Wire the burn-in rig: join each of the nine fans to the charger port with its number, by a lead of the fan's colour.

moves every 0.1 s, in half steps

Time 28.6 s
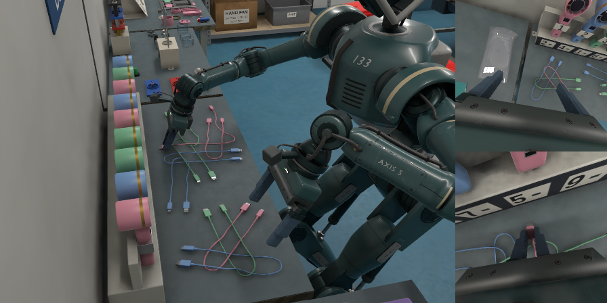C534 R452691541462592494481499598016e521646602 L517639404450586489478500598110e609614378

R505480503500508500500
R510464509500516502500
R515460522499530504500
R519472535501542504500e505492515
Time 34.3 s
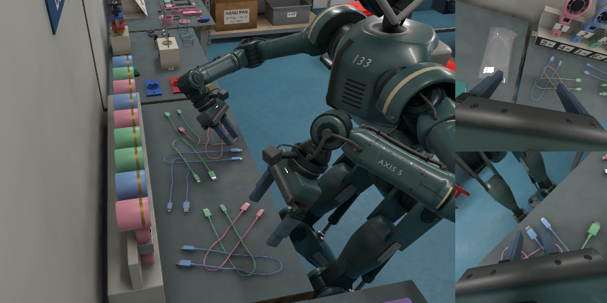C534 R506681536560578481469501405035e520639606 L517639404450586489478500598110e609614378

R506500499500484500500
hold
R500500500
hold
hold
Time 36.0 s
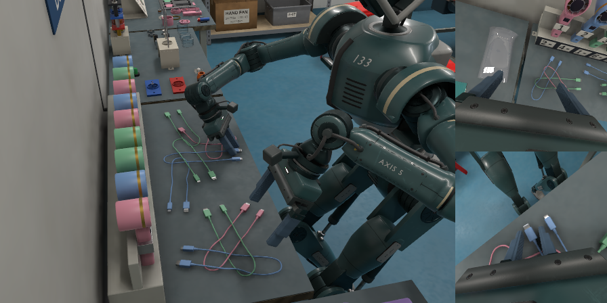C534 R507691536552585490480501402026e520642604 L517639404449586489478500598110e609614378

hold
hold
hold
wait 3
R496488501500510500500
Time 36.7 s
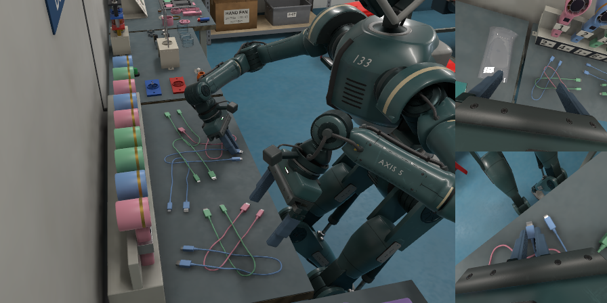C534 R507691536552585490480501402016e520642604 L517639404450586489478500598110e609614378

R487468501500522500500
R475460509500536502500
R463468516500546500500
R459482519500556500500e518478539
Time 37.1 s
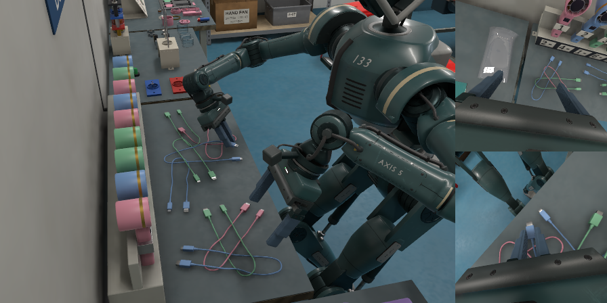C534 R502684538548585479458501409016e522639609 L517639404450586489478500598110e609614378

R454490520500560500500
R452496522500562500500
R449498525500562500500
R449500527500562500500
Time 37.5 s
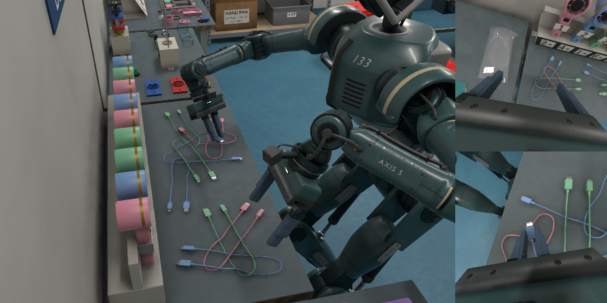C534 R492683542534586461423502436016e527636617 L517639404450586489478500598110e609614378

R447500527500562500500
R449500527500562500500
R446500529500562500500
R448500529500562500500
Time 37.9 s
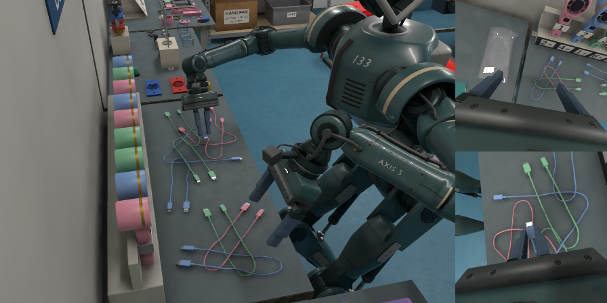C534 R482683548514586451403502476016e532634623 L517639404450586489478500598110e609614378

R446500529500562502500
R446498529500562502500
R446498529500562500500
R449500527500562500500
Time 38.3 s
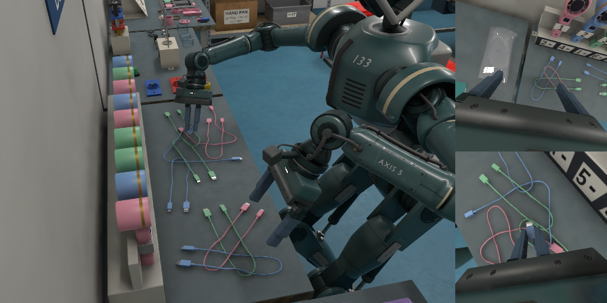C534 R470683554491586450402501521016e535632626 L517639404450586489478500598110e609614378

R448500529500562500500e505488507
R448500529500562500500
R448498531500562500500
R450500532500562500500
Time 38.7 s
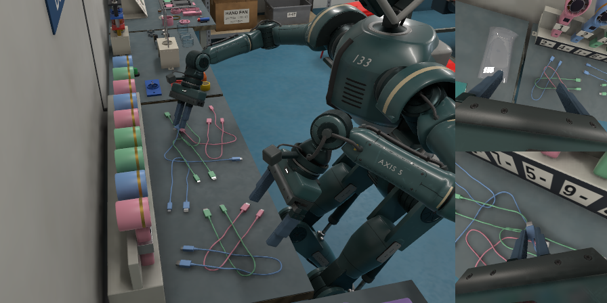C534 R459684560470587460421501561016e536631627 L517639404450586489478500598110e609614378

R450498532500562500500
R453500528500562500500
R457500527500560500500
R462500524500552502500
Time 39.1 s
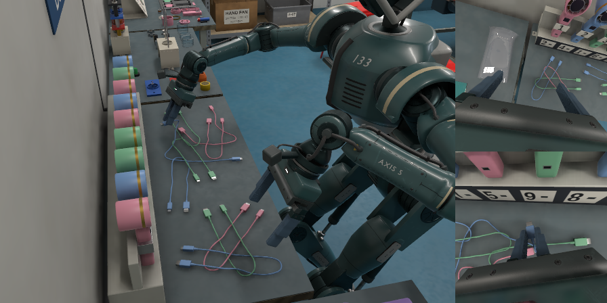C534 R450684566456587478455500589016e533632624 L517639404450586489478500598110e609614378

R463500518500542502500
R461500509500528500500
R461500501500516500500
R476500499
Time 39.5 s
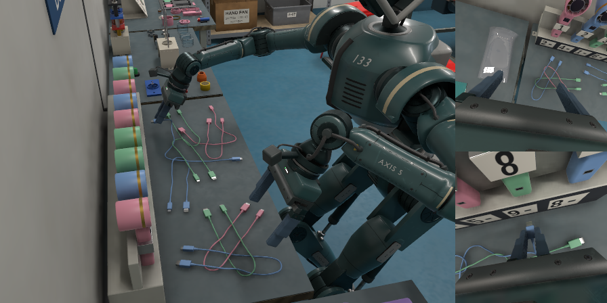C534 R442684569451587489476499597016e529635619 L517639404450586489478500598110e609614378

R490500500500502502500
hold
hold
R492500498
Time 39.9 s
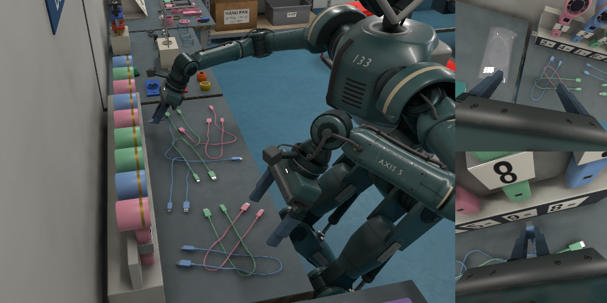C534 R440684568451586489477499597016e528635619 L517639404450586489478500598110e609614378

R482502496
R481502494
R485500494
R484500496
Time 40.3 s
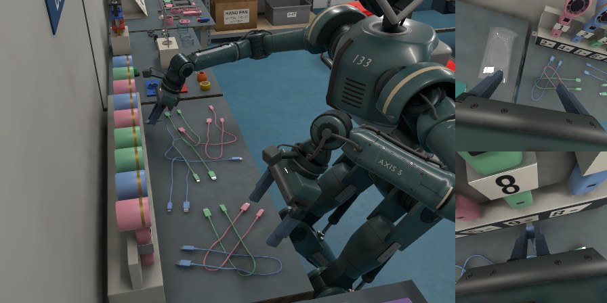C534 R437684568451586489476499597016e526636616 L517639404450586489478500598110e609614378

R482500496
R479500495
R474500496500500500500
R479500495
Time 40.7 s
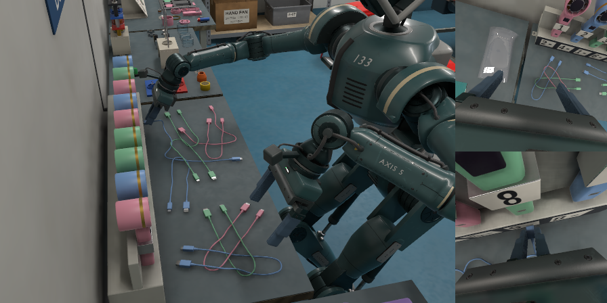C534 R434684567452587489476499597016e524636613 L517639404449586489478500598110e609614378

hold
R498500502
R507500504
R510500502
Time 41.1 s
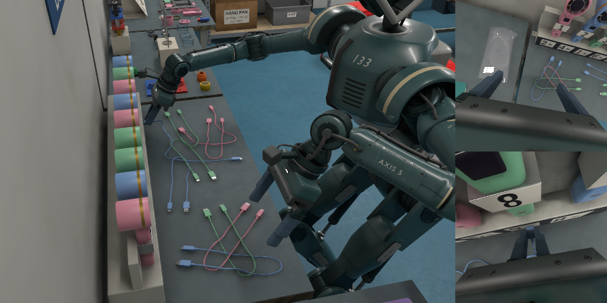C534 R434684567451587489476499597016e524636614 L517640404450586489478500598110e609614378

hold
hold
R508498502500500498512
hold
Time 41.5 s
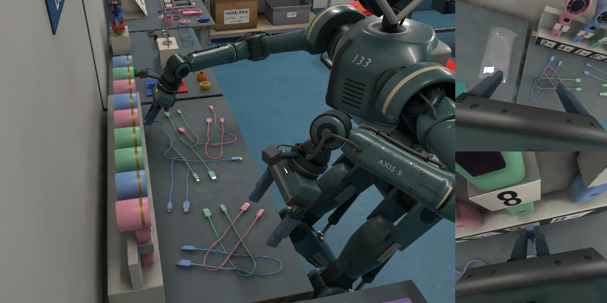C534 R435684567451586489477499597020e525636614 L517639404450586489478500598110e609614378

hold
hold
R502498500
R513484499500496500500
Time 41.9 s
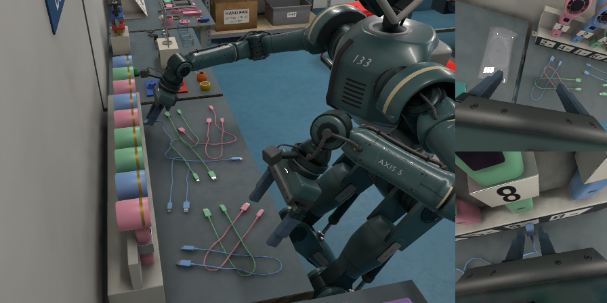C534 R436683567451586489476499597028e525636615 L517639404450586489478500598110e609614378

R526472496500490500492
R535474479500474500500e511480523
R539484456500460500500
R539494435500448500500
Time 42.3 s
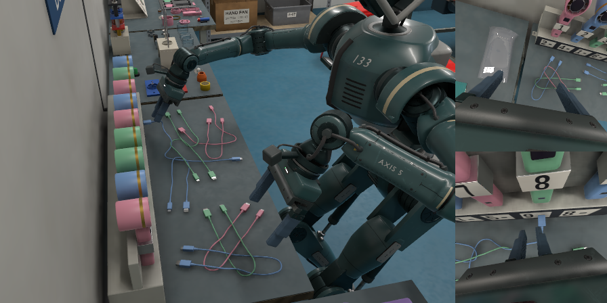C534 R443679561454586479456499590020e527633619 L517639404450586489478500598110e609614378

R542502423500442498500
R545504420500438498500
R545504418500438500500
R545504418500438500500
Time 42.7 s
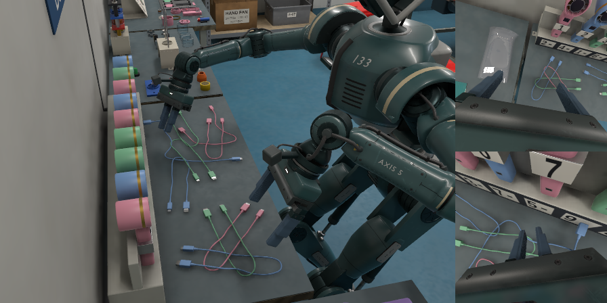C534 R452679545469587461422500563020e526634617 L517639404450586489478500598110e609614378

R545504420500438500500
R545502420500438500500
R547504420500438500500
R548504423500440500500
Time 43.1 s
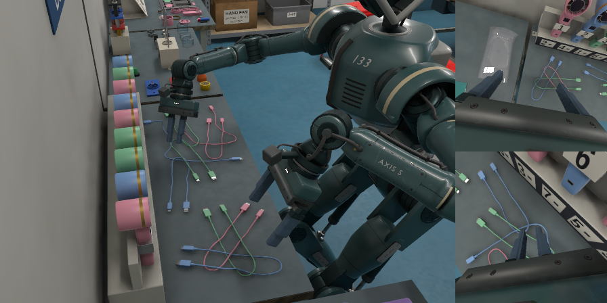C534 R462680528489586451403501522020e521637610 L517639404450586489478500598110e609614378

R548506423500440500500
R548504423500438500500
R546504424500438500500
R545504430500442500500
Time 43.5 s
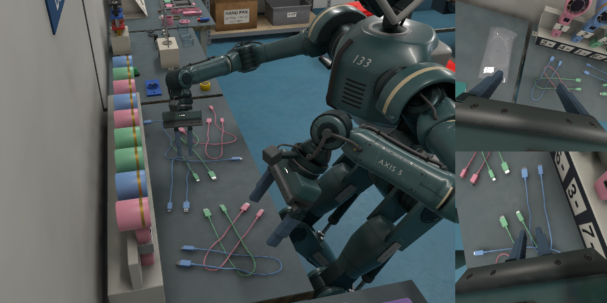C534 R472681512512586451402501479020e515639598 L517639404450586489478500598110e609614378

R541504438500448500500
R532502450500458500500e479494448
R523500464500470500500
R512500482500484500500
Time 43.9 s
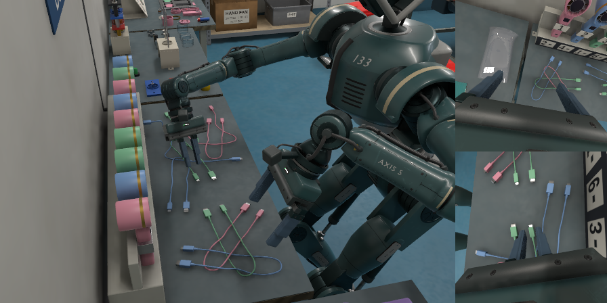C534 R478681503525586456412501453020e511639587 L517639404450586489478500598110e609614378

hold
hold
R500514502500502500500
R500528502500504500500
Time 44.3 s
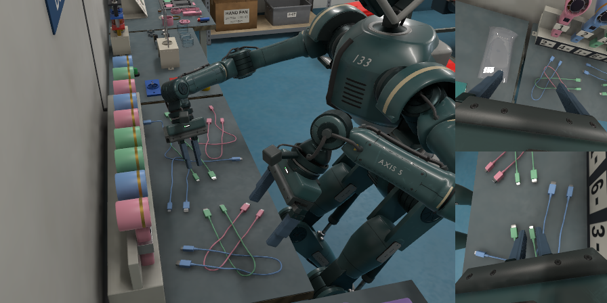C534 R478683503526586456412501452020e511639586 L517639404450586489478500598110e609614378

R500536502
R500536500500504500500
R502534500
R502530500500502500500
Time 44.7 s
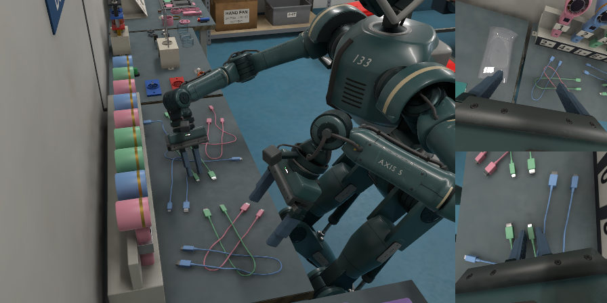C534 R478690503525586455411502454020e512642586 L517639404450586489478500598110e609614378

R500518500
hold
hold
R500502500502500500480
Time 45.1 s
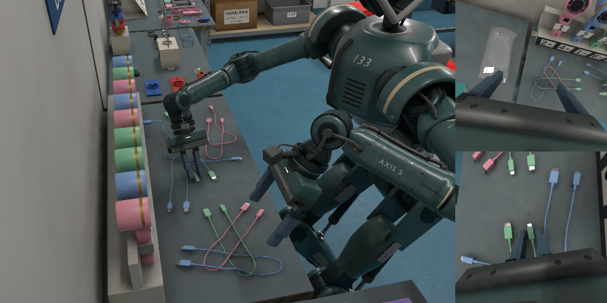C534 R478691503525586455411502454019e513643586 L517639404450586489478500598110e609614378

hold
R500502500500500500500
hold
hold
hold
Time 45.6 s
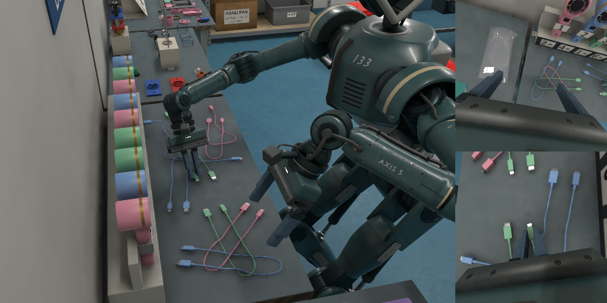C534 R478691503524586455411501455011e513643586 L517639404450586489478500598110e609614378

R500482502500510500500
R499456504500520500500
R494424507500534500500
R493410513500542498500
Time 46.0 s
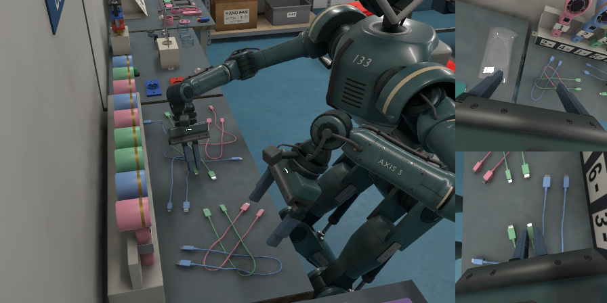C534 R478683504518586453406501467011e513641590 L517639404450586489478500598110e609614378

R487418538500552500500e508466561
R483444566500558500500e523470579
R478472587498562500500
R474490595498560498500
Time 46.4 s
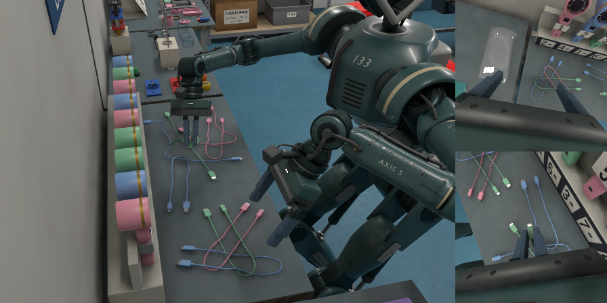C534 R474671516497586450400501507011e517635605 L517639404450586489478500598110e609614378

R473500600500560498500
R470502604500560500500
R470502606500562500500
R470500606500562500500
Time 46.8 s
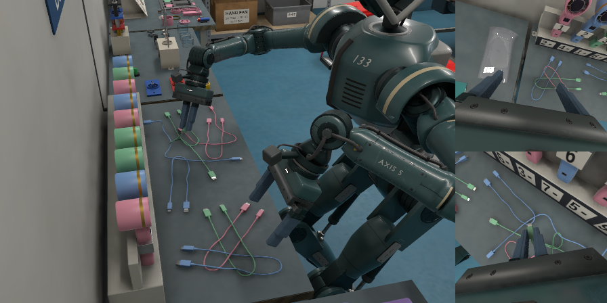C534 R468671537476586456413501549011e528632620 L517639404450586489478500598110e609614378

R470500604502562500500
R466502603502562500500
R450502593500562500500
R432502581500562500500
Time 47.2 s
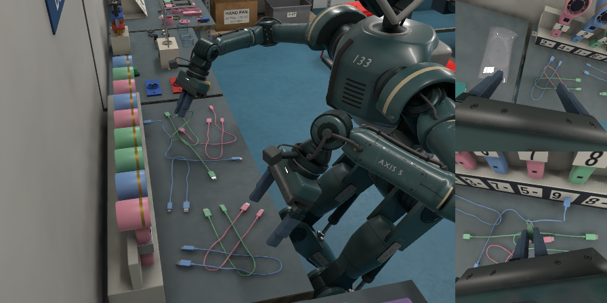C534 R460671558459587472443500582011e535628627 L517639404450586489478500598110e609614378

R424500565500558500500e479502483
R428500547500550500500e469504474
R440500527499534506500
R456500513498516508500
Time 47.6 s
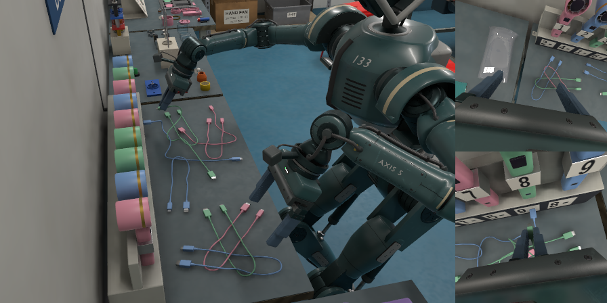C534 R446671568451586488475499597011e530629623 L517640404450586489478500598110e609614378

R474498506498504508500
hold
hold
hold
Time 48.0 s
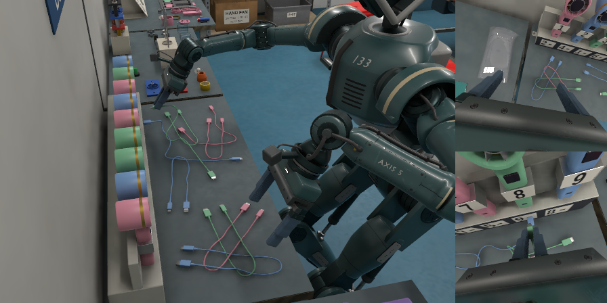C534 R442671569448584488477499597011e530630623 L517639404450586489478500598110e609614378

R487498495
R471494491
R461492489
R461492491
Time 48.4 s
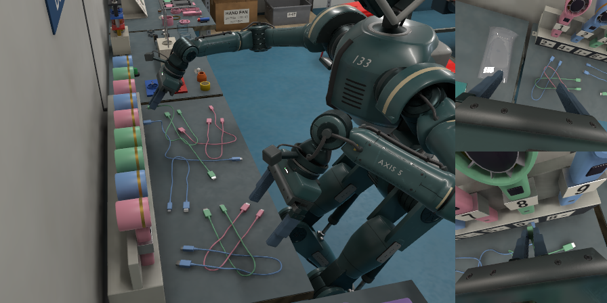C534 R438670568448584488476499597011e526631619 L517639404450586489478500598110e609614378

R469496493
R479498495500502500500
R484500496
R484500496
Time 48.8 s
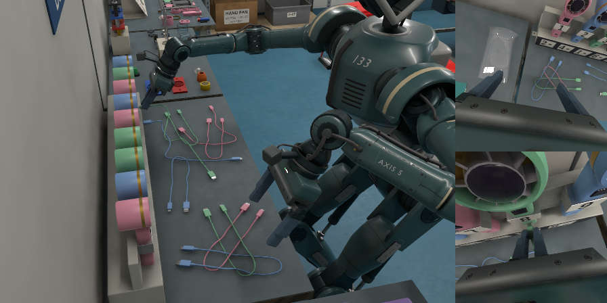C534 R433670567448585489477499597011e523631615 L517639404450586489478500598110e609614378

R479500495
R475500494
R476500497
R486500499
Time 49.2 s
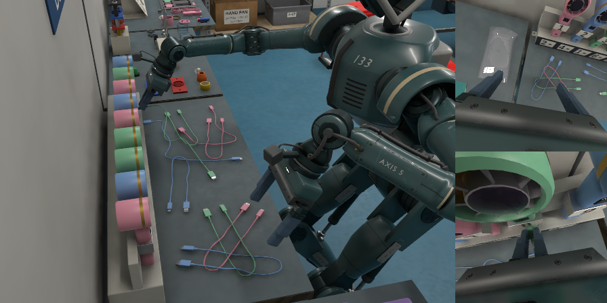C534 R431670566450586489477499597011e521631613 L517639404449586489478500598110e609614378

R496500501
R505500503
R508500502
hold
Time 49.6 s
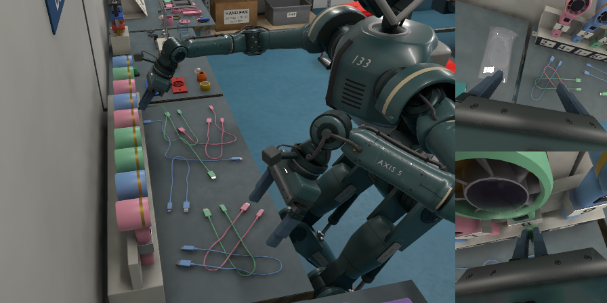C534 R431670566447584488477499597011e522631614 L517640404450586489478500598110e609614378

hold
R506498501500500498512
hold
hold
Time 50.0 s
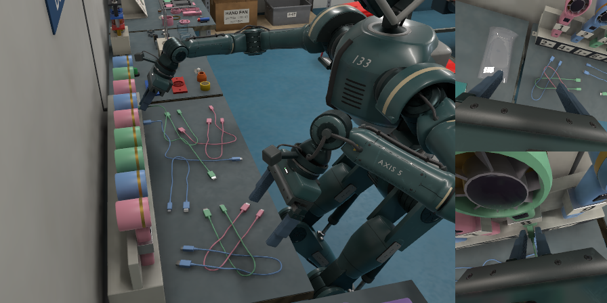C534 R432669566448584489477499597023e522631614 L517639404450586489478500598110e609614378

hold
R502500500
R512486503500504500500
R523474505500510500500
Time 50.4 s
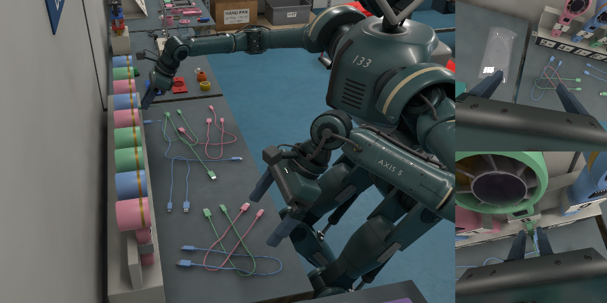C534 R433668567448585490479499598023e523631615 L517639404450586489478500598110e609614378

R540470503500522500500
R553476500500534498500
R556486498500544498500
R552496498500552498500
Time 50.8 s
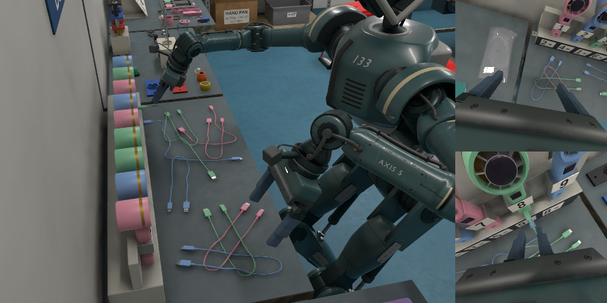C534 R444663567447585504505498600023e525630618 L517639404450586489478500598110e609614378

R554502496498556498500e491504488
R556504496498556498500e489504485
R554510498498556498500
R548522497498556498500
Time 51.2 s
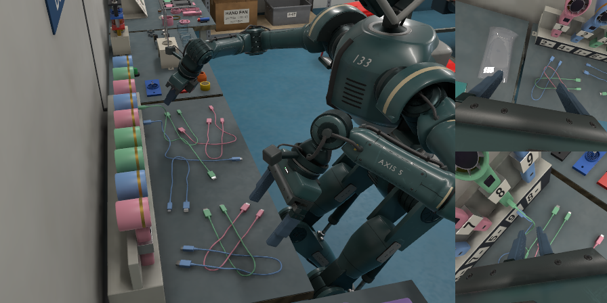C534 R455664566453585524544498590023e523631615 L517639404450586489478500598110e609614378

R540540497498556498500
R531554499498556498500
R522562501498552498500
R514562501498546498500
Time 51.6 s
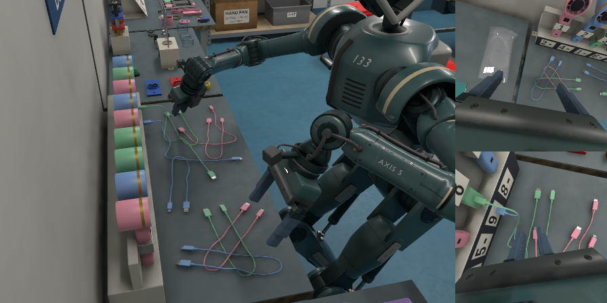C534 R461675566467585540574498567023e520638607 L517639404450586489478500598110e609614378

R510550500500536500500
R506536499500526500500
R504518501500514500500
R500506500
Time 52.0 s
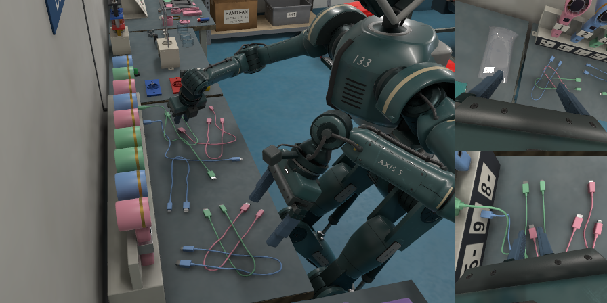C534 R462681567474585545584498554023e520643603 L517639404450586489478500598110e609614378

hold
hold
R500512500
R500524500
R500532500500500498500e502506498
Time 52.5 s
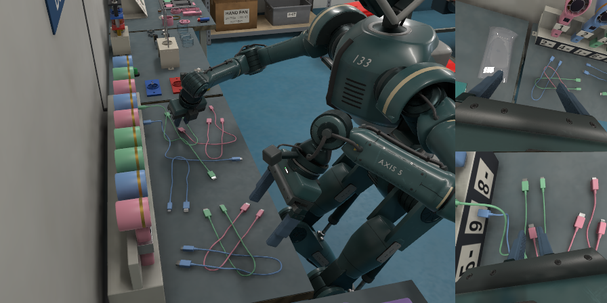C534 R462685566474585545584498554023e520644603 L517639404450586489478500598110e609614378

R500534498500502498500e501504496
R500532498
R500528498
R500516500
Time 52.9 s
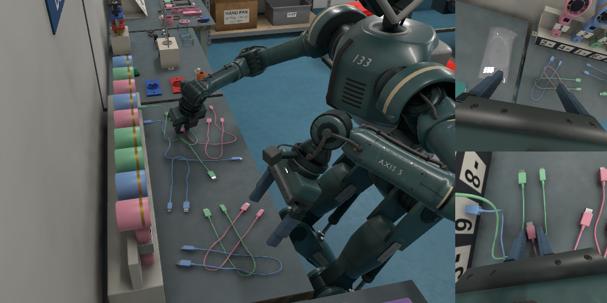C534 R462690566474585545585497553023e521645602 L517639404450586489478500598110e609614378

R500506500
hold
R500506500500500498477
hold
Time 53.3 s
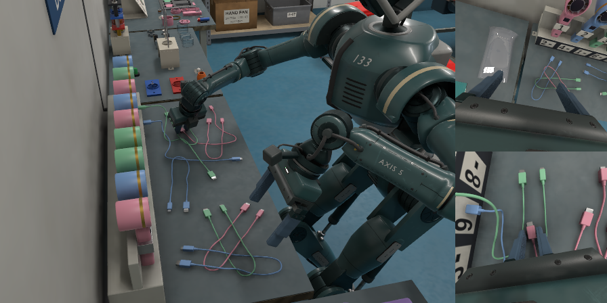C534 R462690566474585545585498553018e521645602 L517639404450586489478500598110e609614378

hold
hold
hold
hold
R507486497501492496500
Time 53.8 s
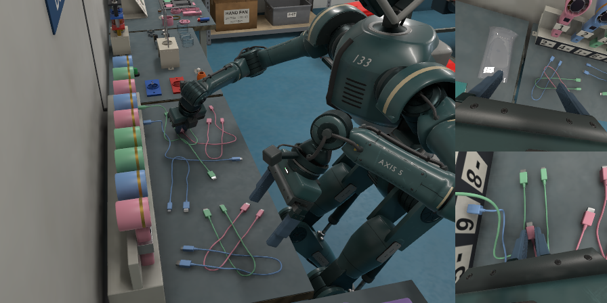C534 R461690566474585545584498553016e520645602 L517639404450586489478500598110e609614378

R509468490500484498500
R502460472500472500500
R494468455500460500500
R487482442500450500500
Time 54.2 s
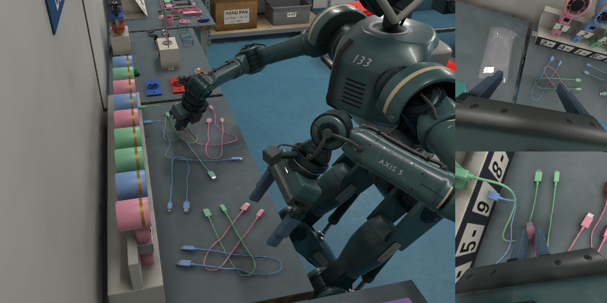C534 R462684559465586538570497571016e520643603 L517639404450586489478500598110e609614378

R484492435498444500500
R483496430498440500500
R484500429500440500500
R484500427500440502500e490490491
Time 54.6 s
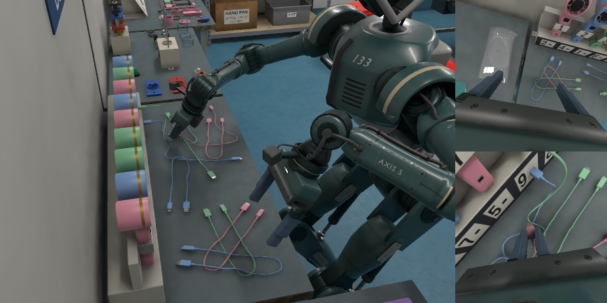C534 R458683545453586520534497594016e518642601 L517639404450586489478500598110e609614378

R484500427498440500500
R486498429498440500500
R487500433498444500500
R486498444500452502500
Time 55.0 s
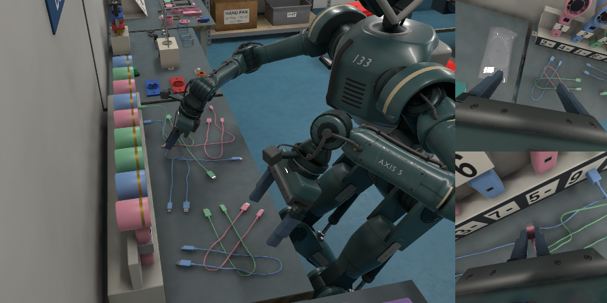C534 R455683531450587498494498600016e516640599 L517639404450586489478500598110e609614378

R486500456499460504500
R477500468499474506500
R470500479498486508500
R478498489498494508500
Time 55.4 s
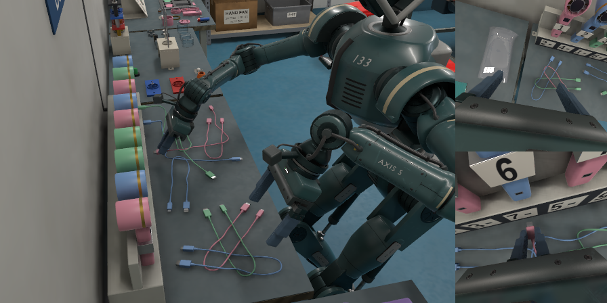C534 R450683524448584489477498597016e515640597 L517639404450586489478500598110e609614378

R491498496499498504500
hold
hold
R492502500
